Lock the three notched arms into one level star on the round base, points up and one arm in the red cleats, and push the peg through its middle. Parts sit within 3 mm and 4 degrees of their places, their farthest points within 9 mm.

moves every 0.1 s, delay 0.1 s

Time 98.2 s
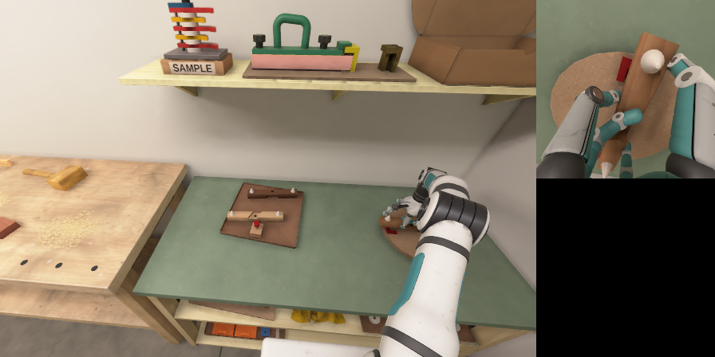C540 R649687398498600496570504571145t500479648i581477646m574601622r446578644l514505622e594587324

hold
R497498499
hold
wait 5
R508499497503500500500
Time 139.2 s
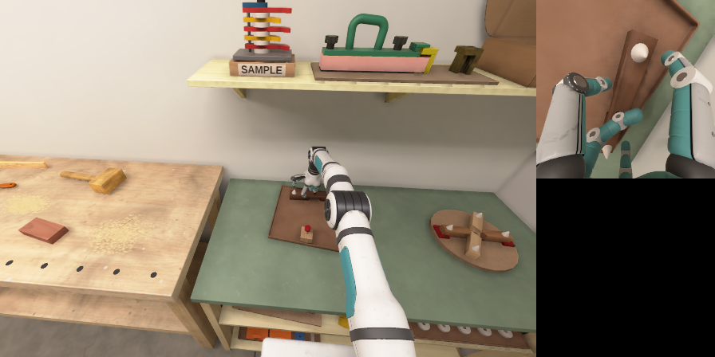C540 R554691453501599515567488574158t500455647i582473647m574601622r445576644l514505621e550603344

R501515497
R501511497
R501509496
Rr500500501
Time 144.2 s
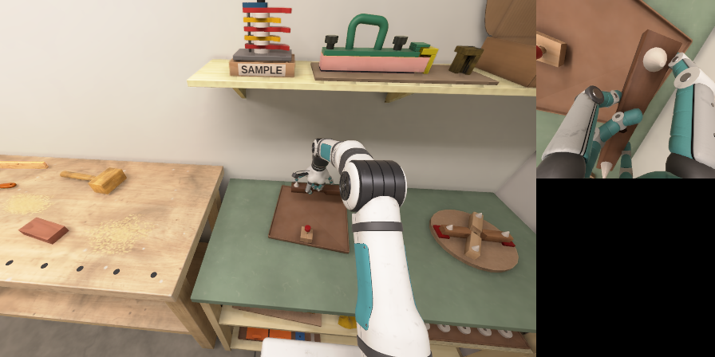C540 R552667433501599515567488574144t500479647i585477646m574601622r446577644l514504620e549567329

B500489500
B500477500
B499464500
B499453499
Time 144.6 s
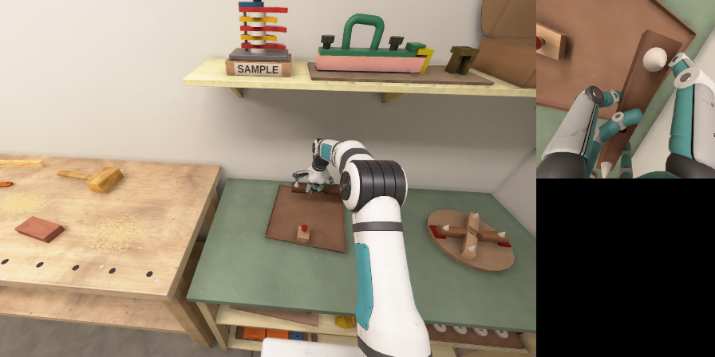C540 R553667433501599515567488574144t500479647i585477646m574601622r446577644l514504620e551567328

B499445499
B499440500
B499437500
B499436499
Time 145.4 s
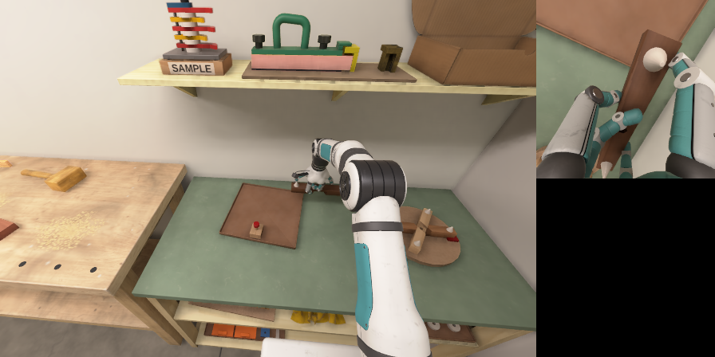C540 R552667434501599516567488574144t500479647i585477646m574601622r446577644l514504620e548567329

B499466499
B499477500
B500490500
hold
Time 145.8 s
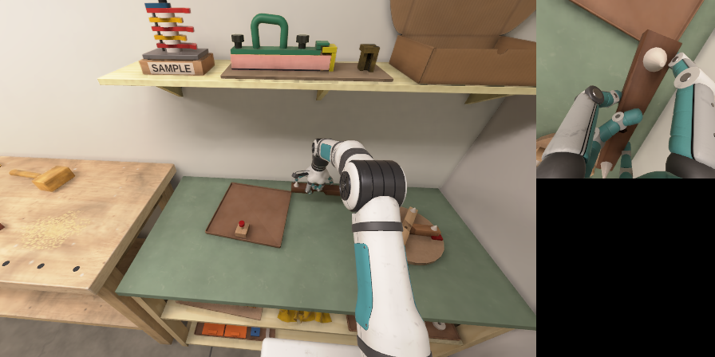C540 R551667434500599516567488574144t500479647i585477646m574601622r446577644l514504620e547567329

hold
hold
hold
hold
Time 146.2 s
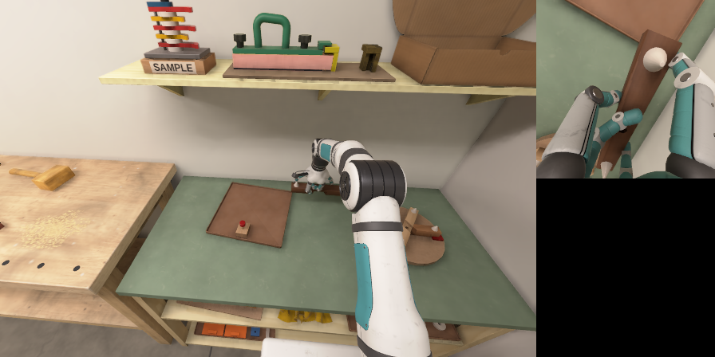C540 R552667433501599515567488574144t500479647i585477646m574601622r446577644l514504620e549567329

hold
hold
hold
R506498497500502500500
R512499495500503500500
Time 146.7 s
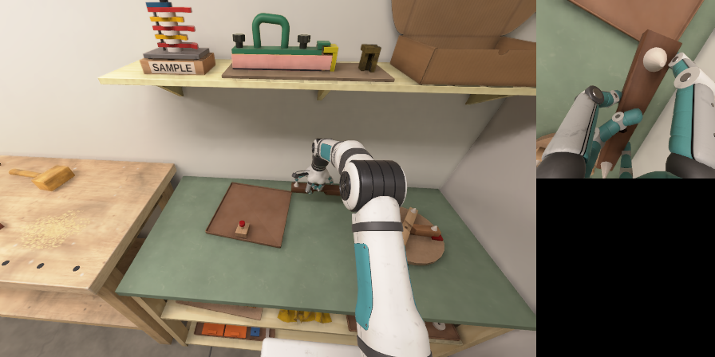C540 R552667433501599515567488573144t500479647i585477646m574601622r446577644l514504620e549567329

R517499494499505501500
R521499494499506501500
R528500492499508501500
R534500489499511502500
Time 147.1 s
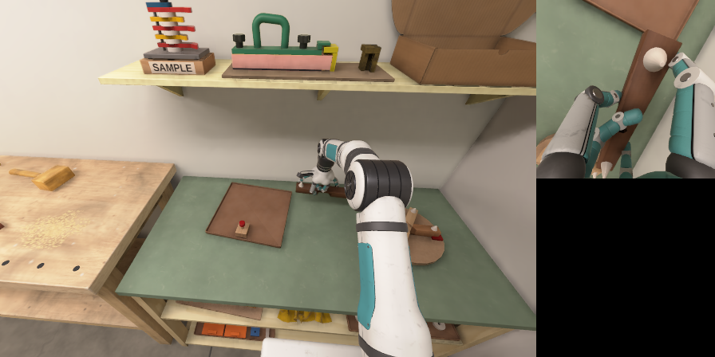C540 R560668431501599514573490568144t500479647i585477646m574601622r446577644l514504620e553566328

R543500487498514502500
R550500486498515502500
R554501485498516502500
R554501484497517502500
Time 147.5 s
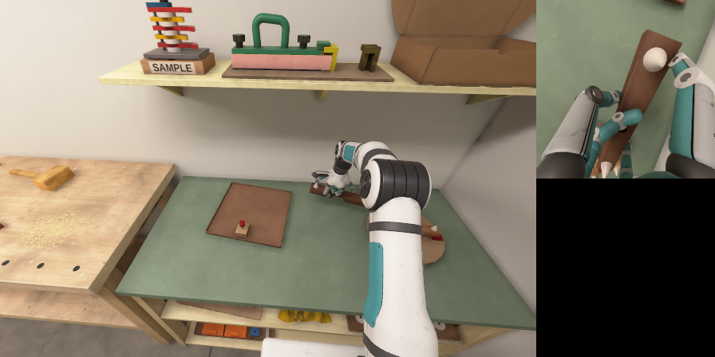C540 R579669426500599511586494551144t500479647i585477646m574601622r446577644l514504620e562566326

R554501484497517502500
R554501484497517501500
R554501484497517501500
R553501484497517501500
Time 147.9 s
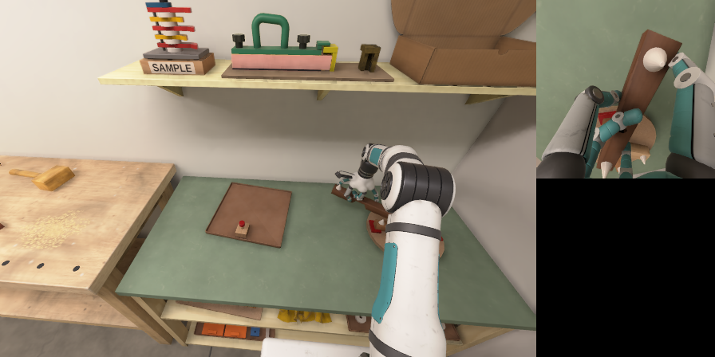C540 R602670419499600507596499528144t500479647i585477646m574601622r446577644l514504620e572569325

R553501484498517501500
R553501484498517500500
R553501484497516500500
R551502485497516500500
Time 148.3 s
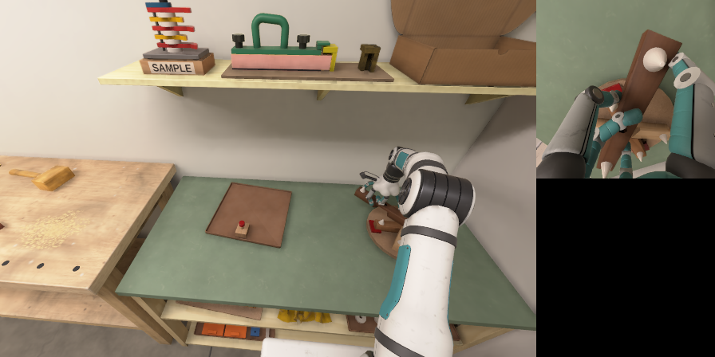C540 R625671412499600504600501502144t500479647i585477646m574601622r446577644l514504620e583575324

R544503487498514500500
R536503489498512500500
R526505491498509500500
R518507494499506500500
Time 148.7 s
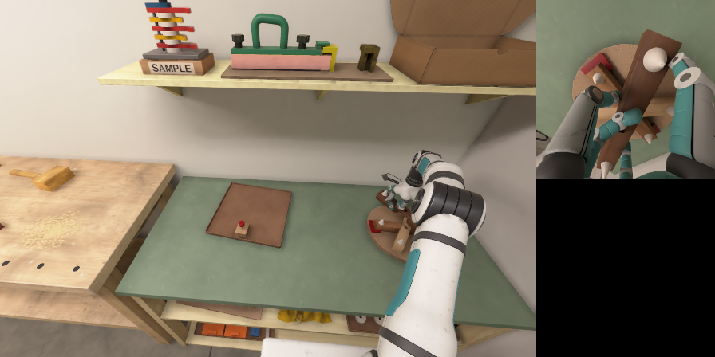C540 R643673407498600501598502482144t500479647i585477646m574601622r446577644l514504620e591583324

R511508496500503499500
R505508497499502499500
R501504498
hold
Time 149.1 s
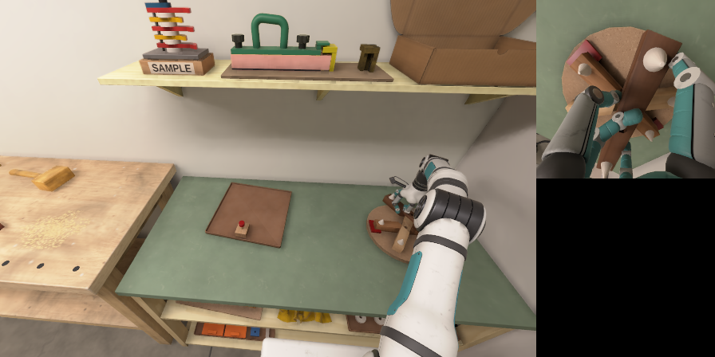C540 R648677405498600499597502477144t500479647i585477646m574601622r446577644l514504620e593587325

hold
hold
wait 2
R498498499
R497499499
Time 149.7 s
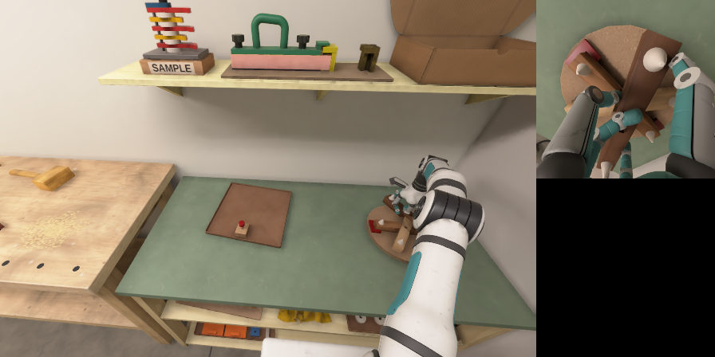C540 R647677405498600499597502477144t500479647i585477646m574601622r446577644l514504620e593587325

hold
R499498499
hold
hold
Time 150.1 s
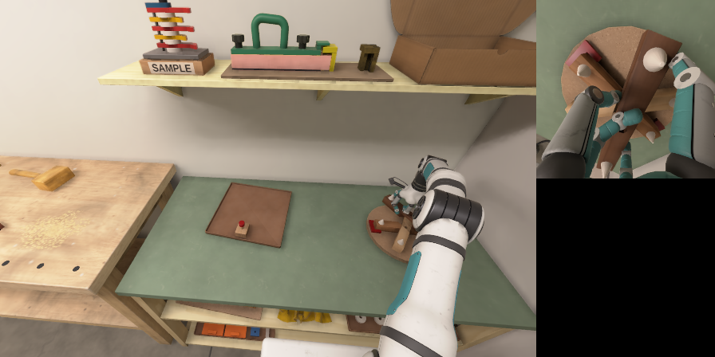C540 R647677405498600499597502477144t500479647i585477646m574601622r446577644l514504620e593586325

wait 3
R500502498501500498500
R500506496502501496500
R500508496502502495500
R500507496502502495500
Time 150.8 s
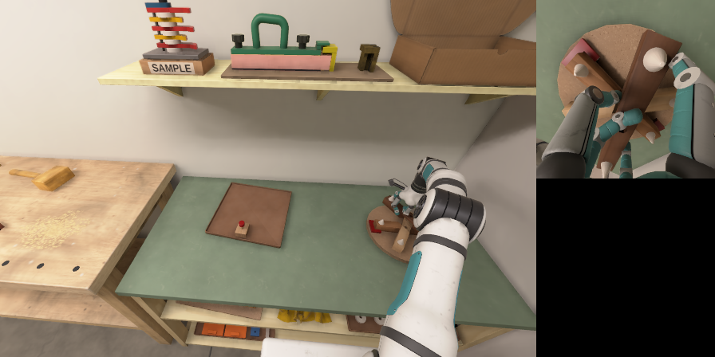C540 R648680405502600501597499476144t500479647i585477646m574601622r446577644l514504620e592584324

R501506497502501496500
R500504497501501497500
R500504498
R499504498500500499500
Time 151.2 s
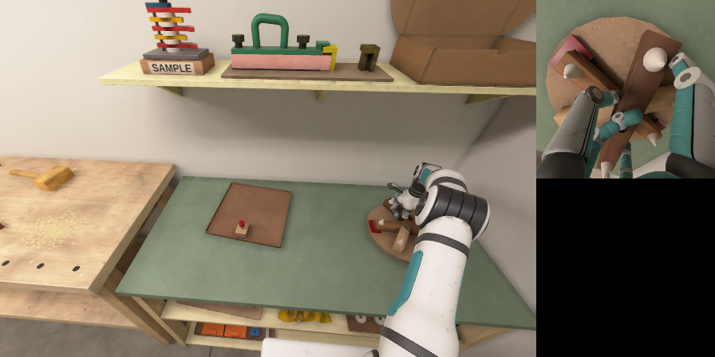C540 R648683404507600503596494474144t500479647i585477646m574601622r446577644l514504620e591582324

R498502498
R496500498500500500500
R498500498498500505500
R501501499496500509500
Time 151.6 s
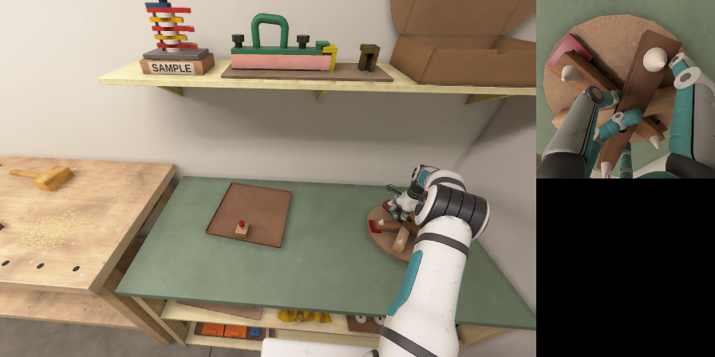C540 R647684404506600503596495474144t500480647i585477646m574601622r446577644l514504620e592583324

R502503502495500507500
R499504504494500503500
R498503504495500499500
R498503502497500497500
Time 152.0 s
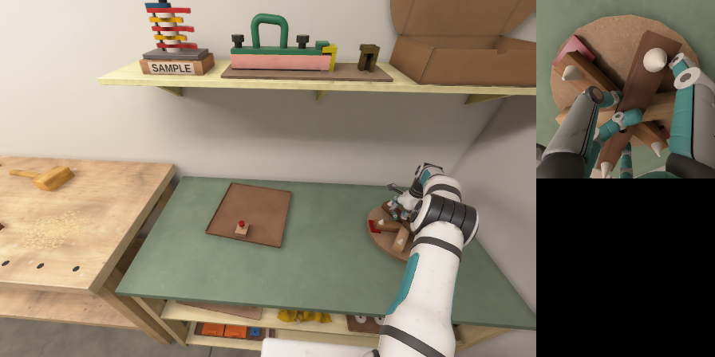C540 R648686405498600495597501474144t500480647i585478646m574601622r446578644l514504620e594595327

R500502498
R501501494
R502500493502500501500
R501500495504500501500
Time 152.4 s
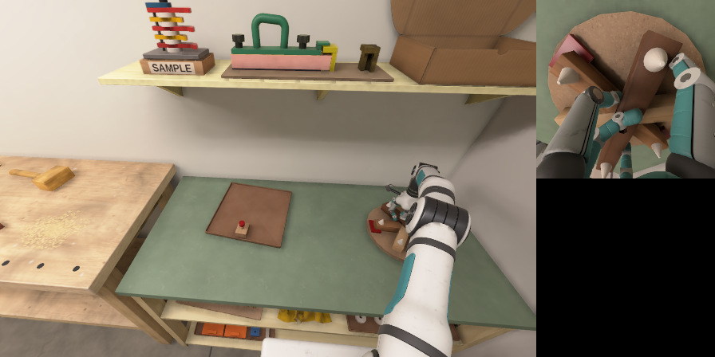C540 R648687404500600493597498474143t500480646i585478646m574601622r446577644l514504620e594594327

R500501497505500502500
R500501498505500502500
R500502499
R500502500
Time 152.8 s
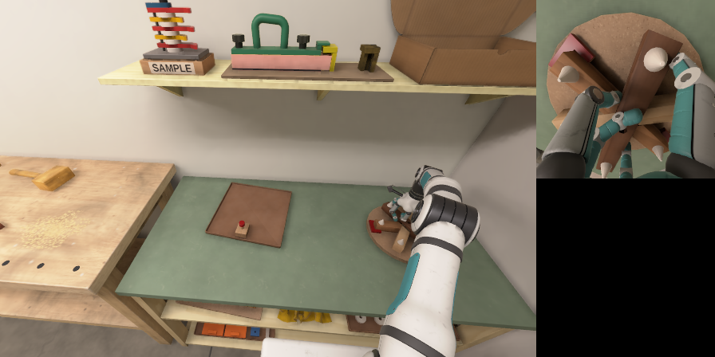C540 R648688404498600500597502474143t500480646i586478645m574601622r446577645l514504620e594591325

R499501500501500500500
hold
hold
hold
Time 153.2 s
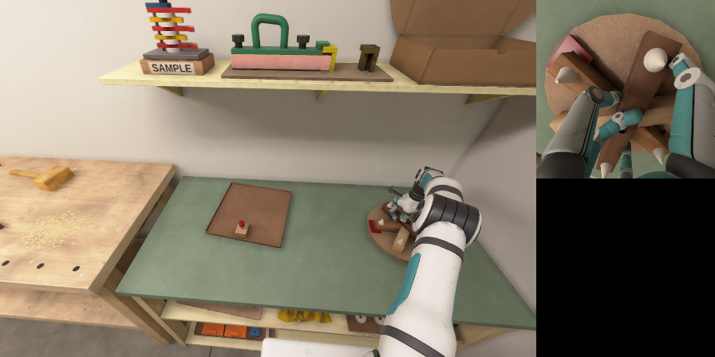C540 R648689404498600501597502474143t500480646i585478646m574601622r446577644l514504620e594591325

hold
R499499499500500501500
R499500498500499502500
R498502498500499502500
R498503498
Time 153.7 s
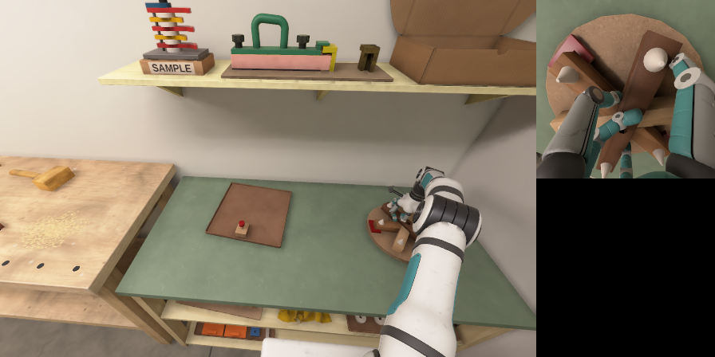C540 R648689404496600500597504475143t500481646i585478646m574601622r446577644l514504620e595591325

R500503499
R501502499501500501500
R500501499
R498501499
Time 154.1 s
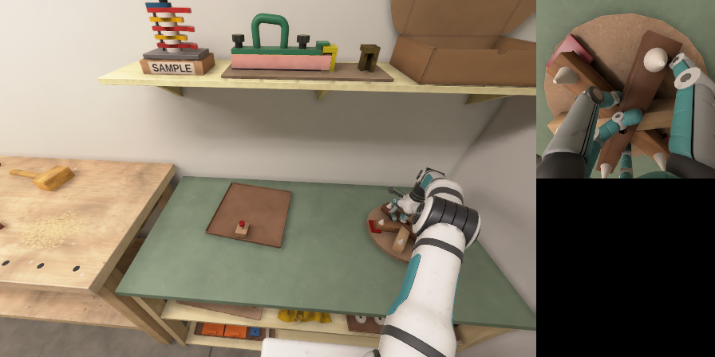C540 R648690404495600501597505475143t500481646i585478646m574601622r446577644l514504620e595593325

R498502498501500500500
R499503497
R500505497t500501501
R499507499t500502501
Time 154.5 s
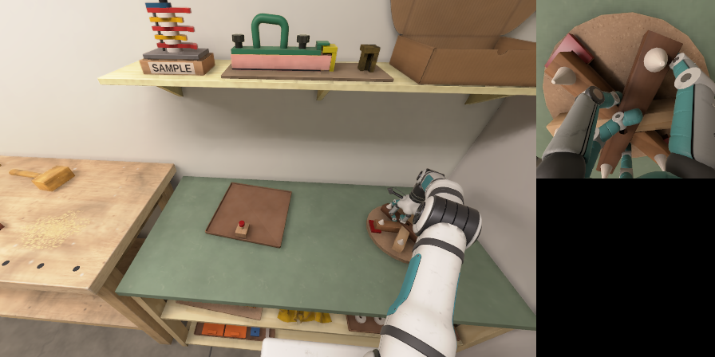C540 R648691404495600502597505475143t500480647i585478646m574601622r447577644l514504620e595592325

R499508499t500505500
R498507499t500508498r498496501
R498502499499500500500t500511496
R499498500t500514493i494494501r498497500
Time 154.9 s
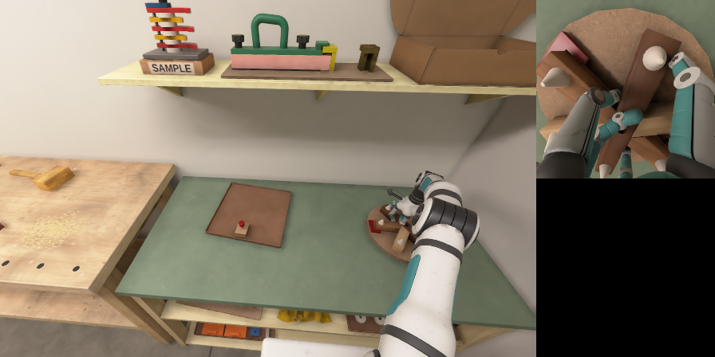C540 R649693404495600501597505475144t500479649i585477646m574601622r446577645l514504620e596594326

R500498500
R500498500500500499500
Rt500504496
hold
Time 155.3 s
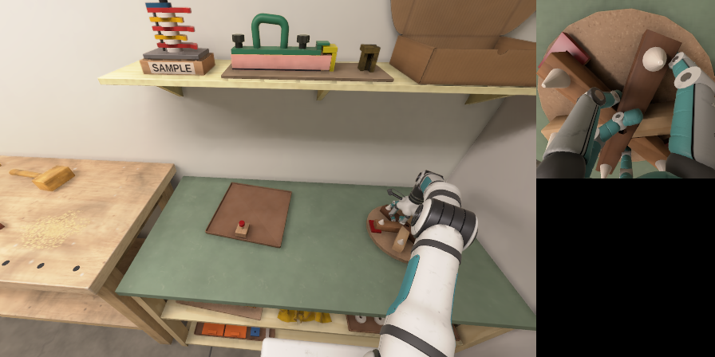C540 R649693404495600500597505475144t500479648i585477645m574601622r446577644l514504620e596595326

Rt500505495r498497500
Rt500510494
Rt500514493i496496501l501501501
Rt500512495
Rt500495499i496497501r500496502
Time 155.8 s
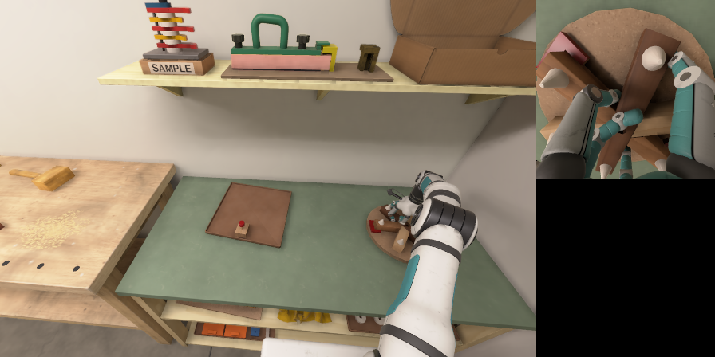C540 R649693404495600500597505475144t500478647i585476645m574601622r447577644l515505620e596595326

Ri494495503r498495503l499499501
Rt500495498r497494502
Rt500495498i494495502r497494502
Rt500494498i493495501r497496501
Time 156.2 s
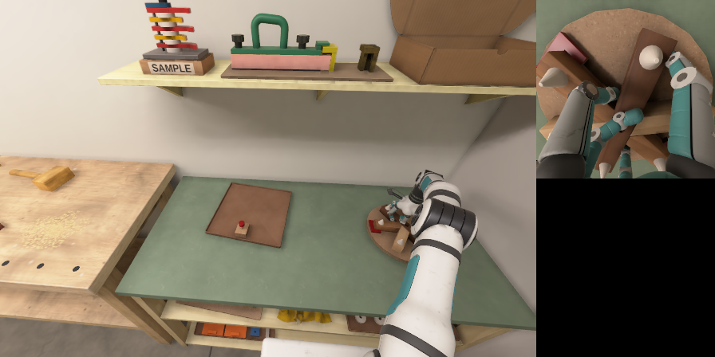C540 R649693404495600500597505475148t500472645i582473647m574601622r445574646l514504621e596595326

Rt500494498i495496500r497498500
Rt500492499i499498499r499502499l500500499
hold
Rt500491503i503503499r502504499
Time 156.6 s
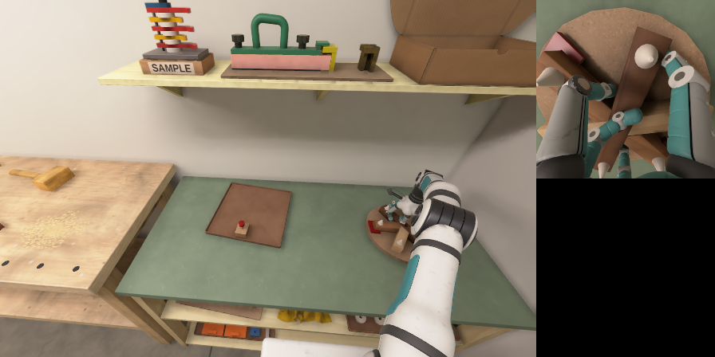C540 R649693404495600500597505475154t500463644i579471647m574601622r443573646l514504621e596595326

Ri504506499
Ri504506499
Ri501501500r500500499
Ri499498501r500499500
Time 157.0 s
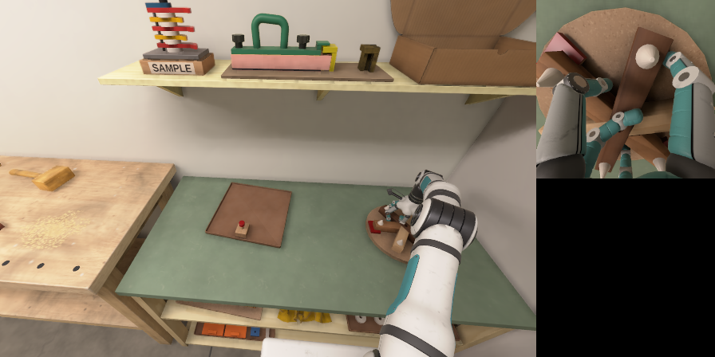C540 R649693404495600500597505475158t500456646i583476646m574601622r445576645l514504620e596595326

hold
R502498499
R504495500i499499500
R503486500500500499500m499500500
R500476500500500498500
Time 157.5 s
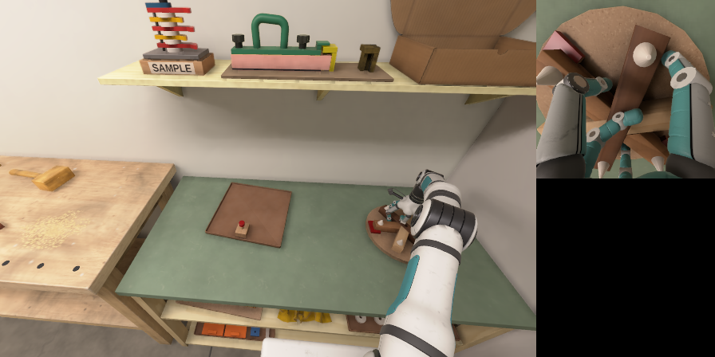C540 R650692404495600500597505475158t500455646i582474647m574601622r445576645l514504620e596595326

R498468500500500497500m500501499
R498468499500500497500
R499478498m502502497
R500492498500500499500m502502497
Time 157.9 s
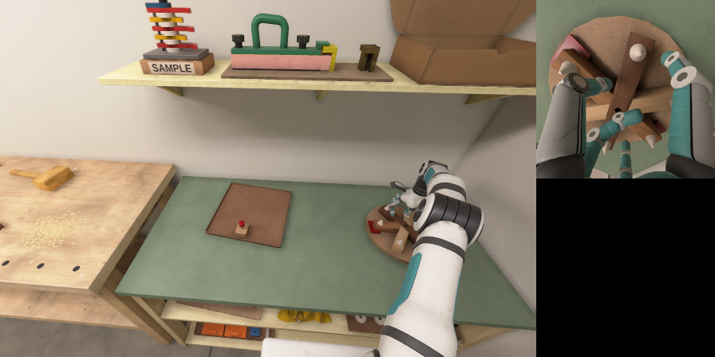C540 R650679405499600500597501475158t500455647i582473647m572600625r445576645l514504620e594587324

R500499499
hold
R497499499t500502500i499501500m483477521r503495502l484495513
R486498498i495502500m476467524r505492502l446483527
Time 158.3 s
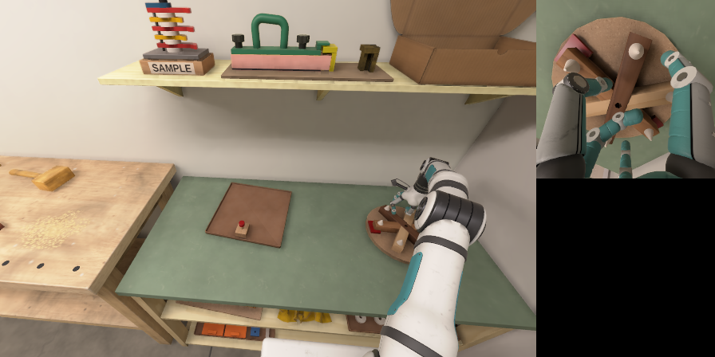C540 R650679405500600500597500475158t500455647i582473647m573600623r445575645l514504621e593587324

R473497498i492502500m477469518r507491501
R461497498i491503500m485480505r507491500l463488512
R453497498i490503500m493491500r506492500
R448497497i490503500m495493500r506492500
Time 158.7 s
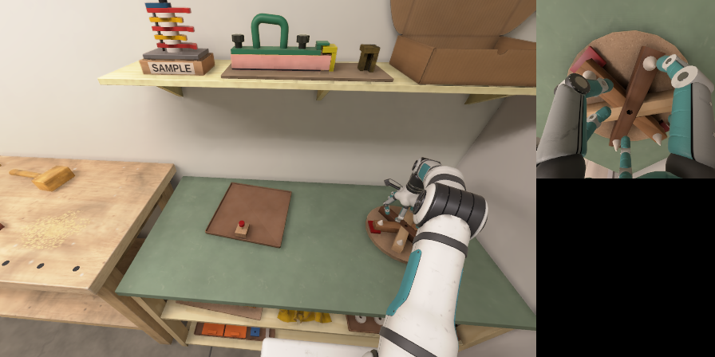C540 R637678404500600500597500475118t500457647i572477647m547565647r454564647l463488646e586576323

R446496497i490503500m495493500r506491500
R445496497i490503500m494492500r507491500
R445497497i489504500m494491500r507491500
R445497497i489504500m494491500r507491500
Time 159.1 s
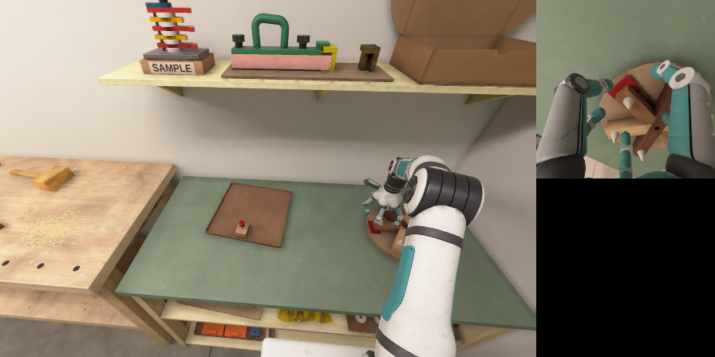C540 R614677404500600500597500475102t500457647i560480647m540556647r462553647l460487647e575565322

R445497497i489504500m494491500r506491500
R446497498i489503500m493491500r506491500
R446497497i489503500m493491500r507490500
R446496497i495502500m493491500r507490500
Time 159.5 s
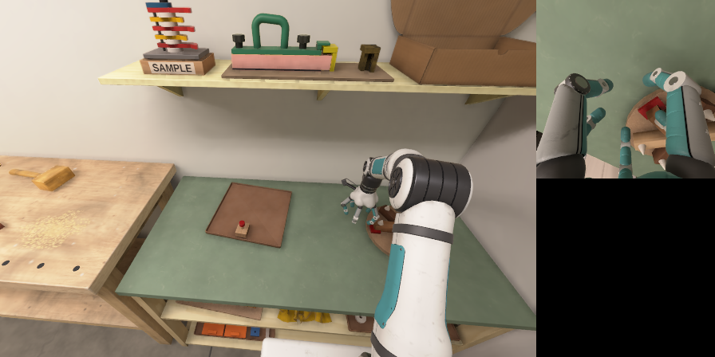C540 R590676404500600500597500475084t500457647i547485647m533545647r469542647l460487647e564559320

R446496497i495502500m493491500r503496500
R446497498m497496500r503496500
R446497498i499500500r500499500
R446497497i499500500m499498500r501498500
